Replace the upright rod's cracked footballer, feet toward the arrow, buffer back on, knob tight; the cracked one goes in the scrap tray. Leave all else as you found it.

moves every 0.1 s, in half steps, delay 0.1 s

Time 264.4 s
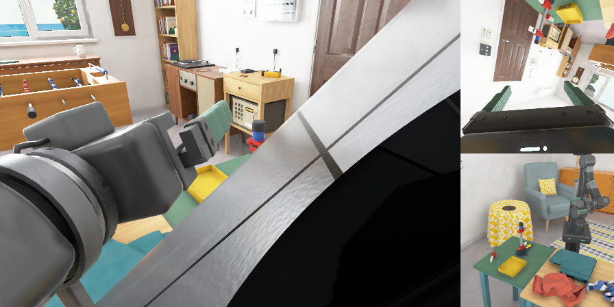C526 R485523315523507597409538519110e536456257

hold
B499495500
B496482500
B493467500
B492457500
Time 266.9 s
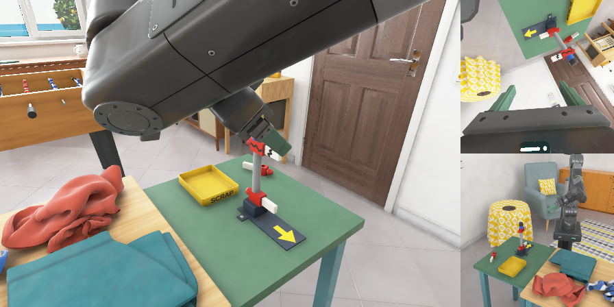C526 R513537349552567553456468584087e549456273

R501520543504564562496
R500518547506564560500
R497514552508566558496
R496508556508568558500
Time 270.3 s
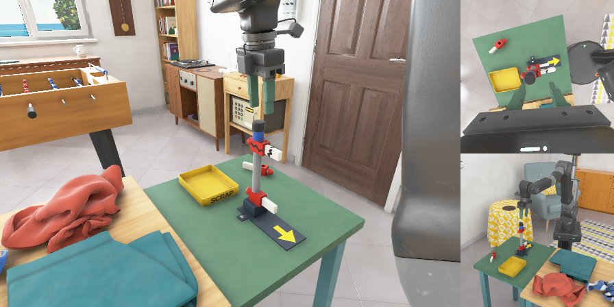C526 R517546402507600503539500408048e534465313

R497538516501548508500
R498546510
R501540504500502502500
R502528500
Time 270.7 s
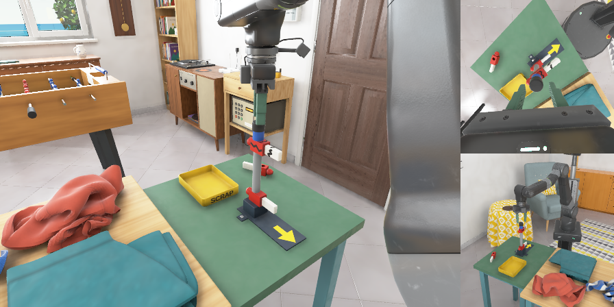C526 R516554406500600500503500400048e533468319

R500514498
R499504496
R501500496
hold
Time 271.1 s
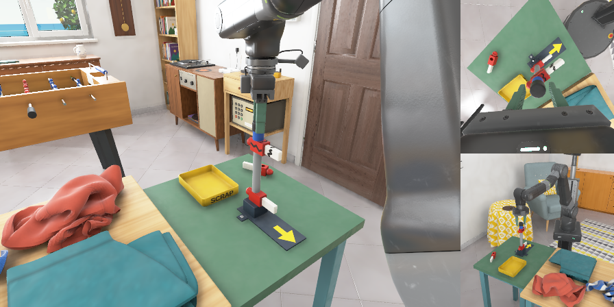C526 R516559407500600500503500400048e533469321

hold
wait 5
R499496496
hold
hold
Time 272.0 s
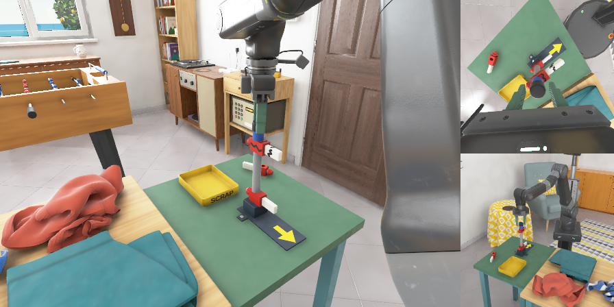C526 R516559407500600500503500400048e533469321

hold
R501498496
R501498496500500500460
R501498496500500500460
R501498496500500500460
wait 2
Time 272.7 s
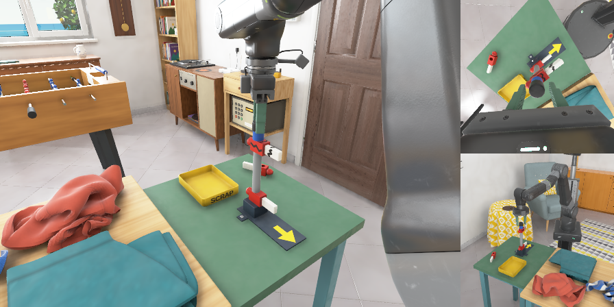C526 R516559406500600499503499400038e533469321

R501498496500500500469
R501498496500492500500
R501498496500456500500
R501498496500416500500
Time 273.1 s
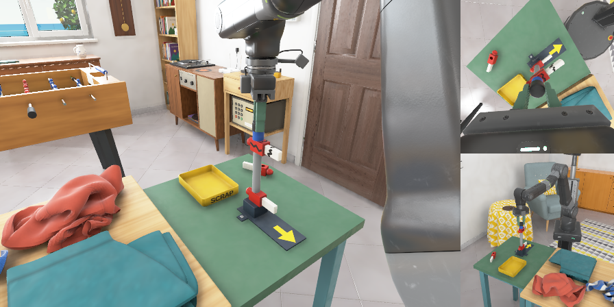C526 R516559406500600500509500400031e533469321

R501498496502396500500
R501498496502392500500
R501498496500392500500
R501498496500392500500
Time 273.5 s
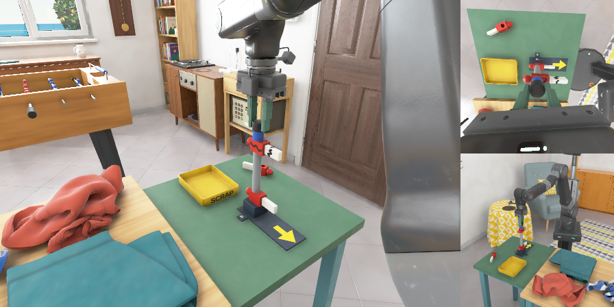C526 R516559406500600500576500434031e533469320

R501498496500392500500
R501498496500392500500
R501498496500392500500
R501498496500392500500
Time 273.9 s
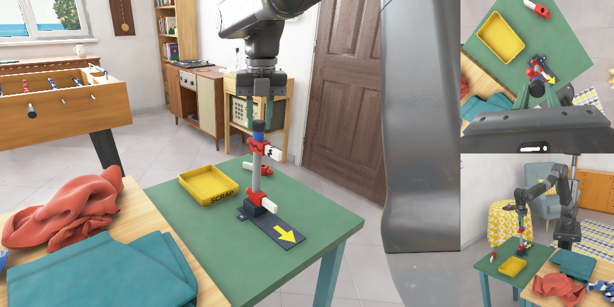C526 R516559406500600500600500509031e533469320

R501498496500392502500
R501498496500392502500
R501498496500394500500
R501498496500394500500
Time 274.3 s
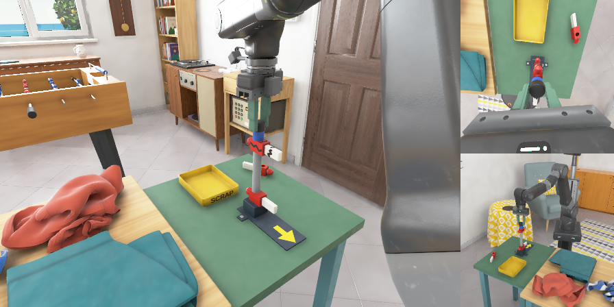C526 R516558407500600500562500579031e533469320

R501498496500392500500
R501498496500392500500
R501498496500392500500
R501498496500392500500
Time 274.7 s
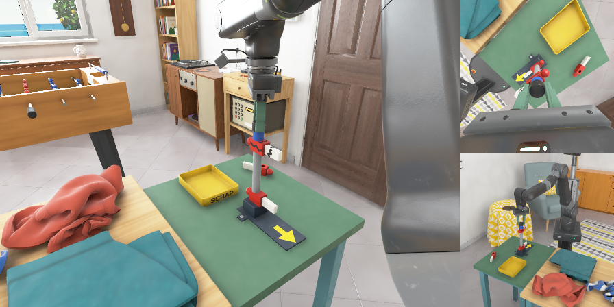C526 R516558407500600500476500597031e533469320

R501498496500392500500
R501498496500392500500
R501498496500392500500
R501498496500394500510
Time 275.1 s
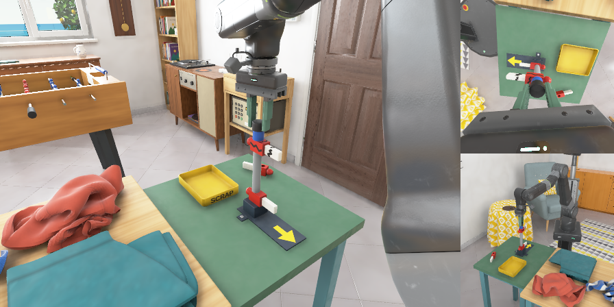C526 R516558407500600500413500550031e533469320

R501498496500394500508
R501498496500400500500
R501498496500438500500
R501498496500486500500
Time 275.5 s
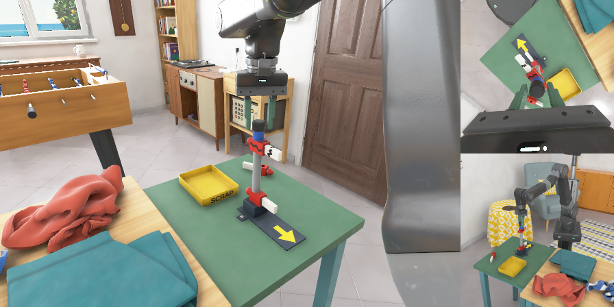C526 R516558406500600500401500488041e533469320

R500498498500544500500
R500498498500588500500
R500498498500608500500
R501498496500612500500
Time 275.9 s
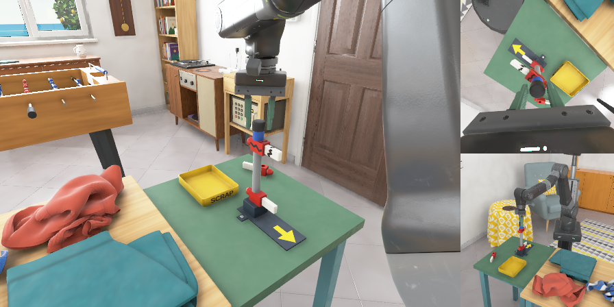C526 R516558406500600500404500528039e533469320

R501498496500612500500
R501498496500610500500
R500498498500610500500
R500498498500612500500
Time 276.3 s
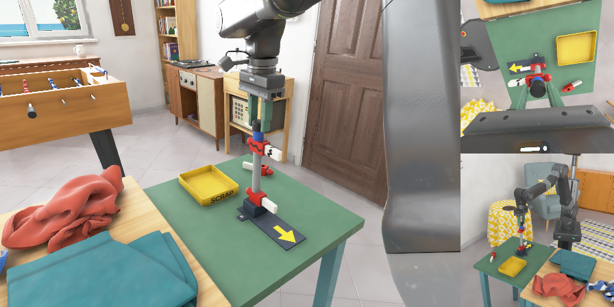C526 R516558406500600500456500590039e533469320

R500498498500612500500
R501498496500610500500
R499498496500610500500
R499498496500612500500
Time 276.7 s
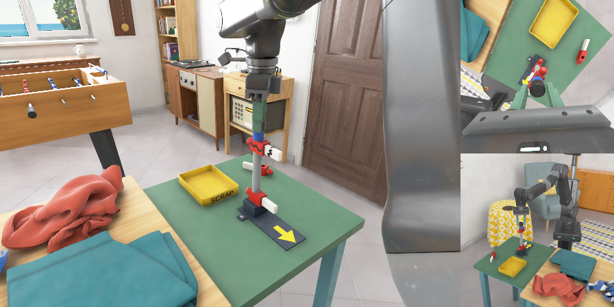C526 R516558406500600500537500593039e533469320

R500498498500612500500
R500498498500610500500
R500498498500610500500
R501498496500612500500
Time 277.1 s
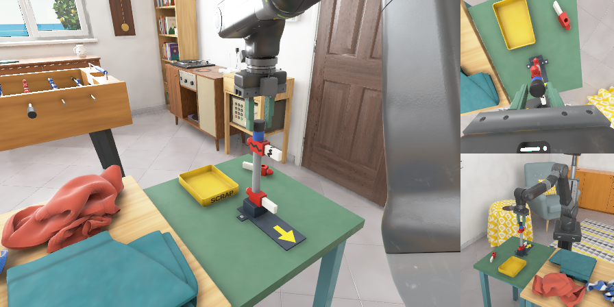C526 R516558406500600500594500535039e533469320

R501498496500612500500
R501498496500610500500
R500498498500610500500
R500498498500612500500
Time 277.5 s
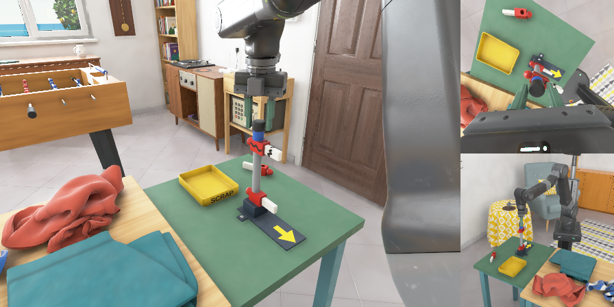C526 R516558406500600500589500454039e533469320

R500498498500612500500
R501498496500612500500
R501498496502610500500
R501498496502610500500
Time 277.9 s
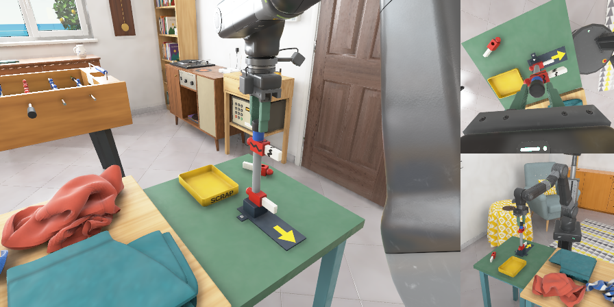C526 R516558406500600499525499403039e533469321

R501498496500612500500
R500498498500612500461
R500498498500610500500
R500498498500602500500
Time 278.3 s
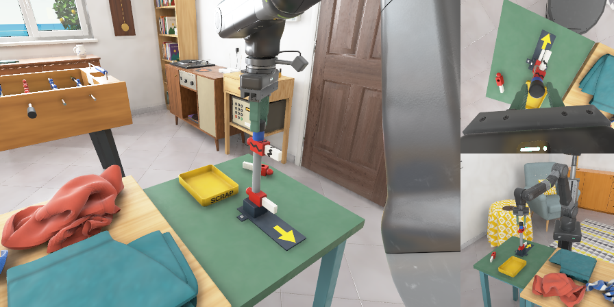C526 R516558406500600500445500416039e533469320

R501498496500566500500
hold
hold
hold
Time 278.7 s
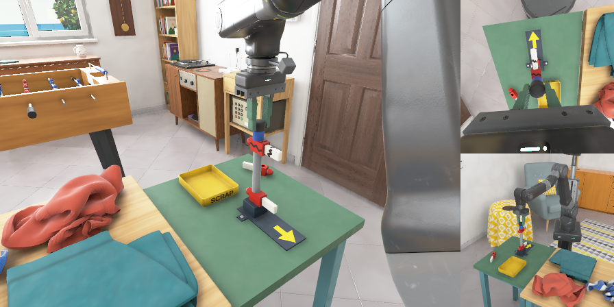C526 R516558406500600500417500444030e533469320

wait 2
R501498496500454500500
R501498496500406500500
R499498496500388500500
R499498496500388500500
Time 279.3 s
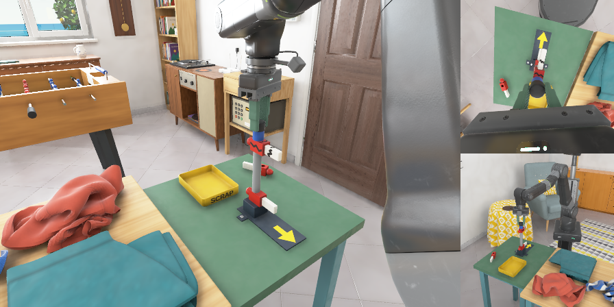C526 R516558406500600500449500414030e533469320

R499498496500388500500
R499498496500386500500
R499498496500386500500
R499498496500388500500
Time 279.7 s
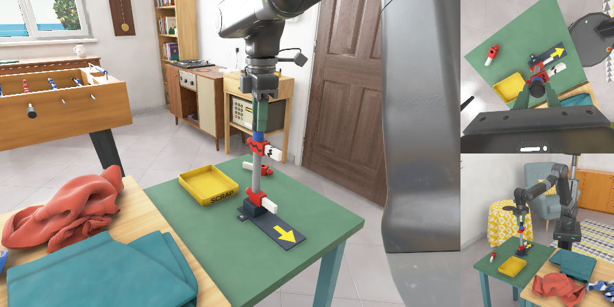C526 R516558407500600500529500404030e533469320

R499498494500388502500
R499498494500386502500
R499498494500386500500
R499498494500386500500
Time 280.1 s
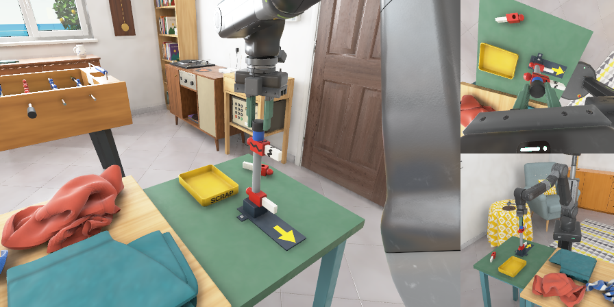C526 R516558407500600500590500457030e533469320

R499498494500388500500
R501498494500388500500
R501498494500386500500
R501498494500386500500
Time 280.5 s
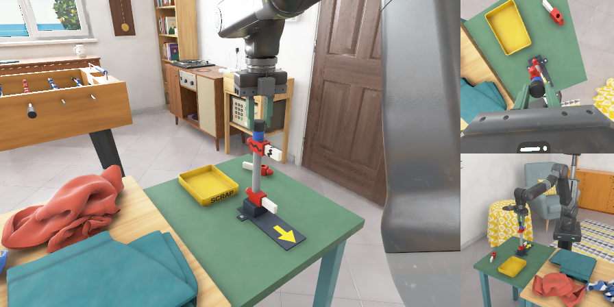C526 R516558407500600500592500538030e533469320

R501498494500388500500
R501498494500388500500
R501498494500386500500
R501498494500386500500
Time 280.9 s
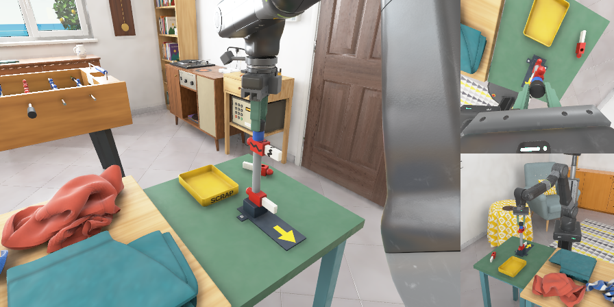C526 R516558407500600500523500597030e533469320

R501498494500388500500
R501498494500388500500
R501498496500386500500
R501498496500386500500
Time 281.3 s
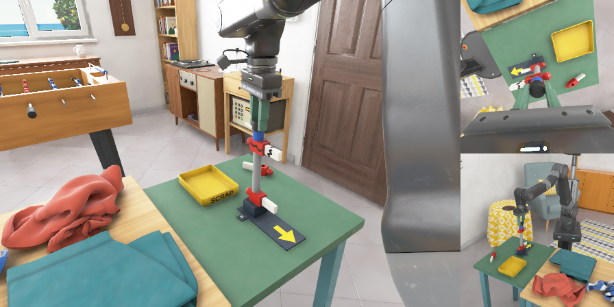C526 R516558406500600500452500588030e533469320

R501498496500388500500
R501498496500388500510
R501498496500388500508
R501498496500396500500
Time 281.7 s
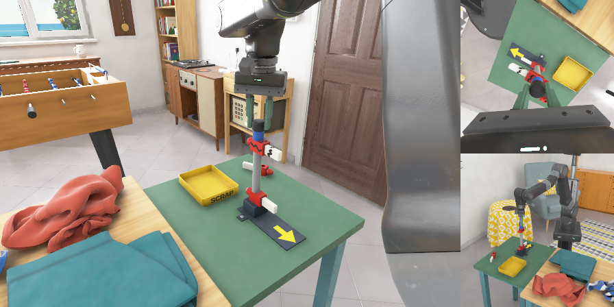C526 R516558406500600500403500523030e533469320

R501498496500436500500
R501498496500486500500
R500498498502544500500
R500498498502590500500
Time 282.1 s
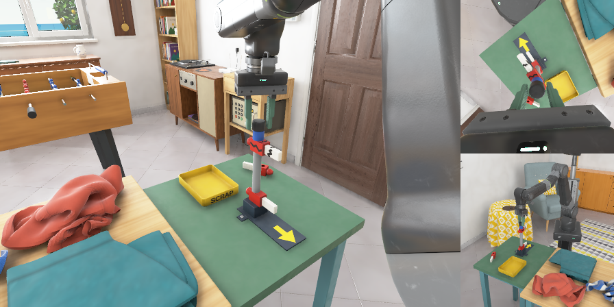C526 R516558406500600500400500491038e533469320

R500498498500608500500
R500498498500610500500
R500498498500612500500
R501498496500612500500
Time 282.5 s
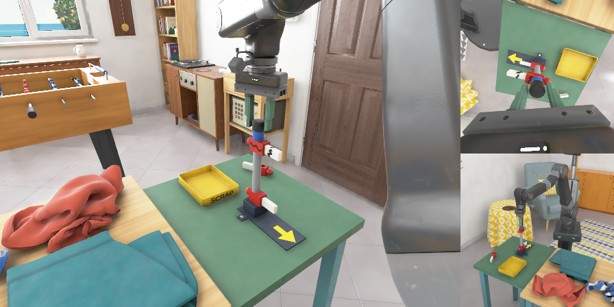C526 R516558406500600500424500564038e533469320

R501498496500610500500
R501498496500610500500
R500498498500612500500
R500498498500612500500
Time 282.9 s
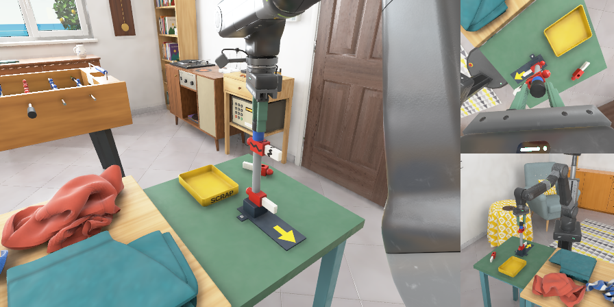C526 R516558406500600500496500600038e533469320

R501498496500610500500
R501498496500610500500
R500498498500612500500
R500498498500612500500
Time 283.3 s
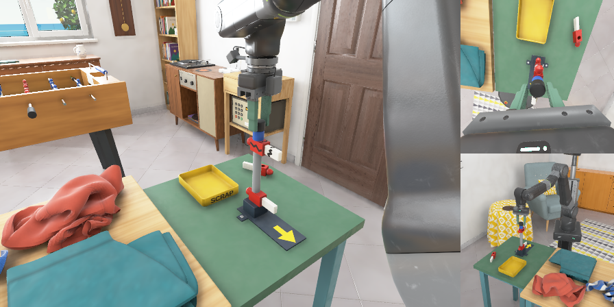C526 R516558406500600500572500570038e533469320

R501498496500610500500
R501498496500610500500
R500498498500612500500
R500498498500612500500
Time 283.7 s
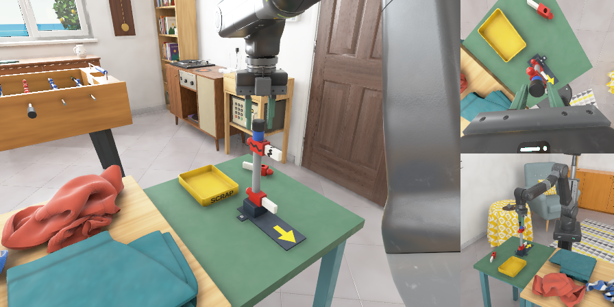C526 R516558406500600500600500494038e533469320

R501498496500612500500
R501498496500610500500
R499498496500610500500
R500498498502612500500
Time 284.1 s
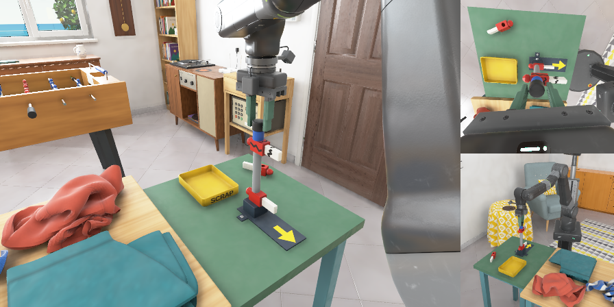C526 R516558406500600499563499422038e533469320

R500498498502612500500
R501498496500610500500
R501498496500610500500
R500498498500612500462
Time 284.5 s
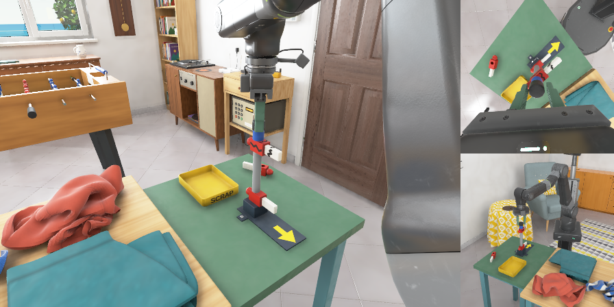C526 R516558406500600500484500401038e533469320

R500498498500612500500
R500498498500604500500
R501498496500564500500
R501498496502522500500
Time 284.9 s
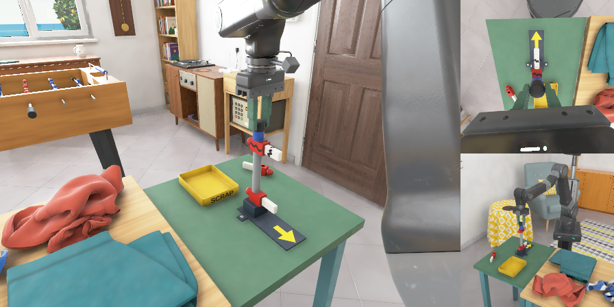C526 R516558406500600500420500440031e533469320

hold
R501498496500500500500
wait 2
R501498496500454500500
R501498496500406500500
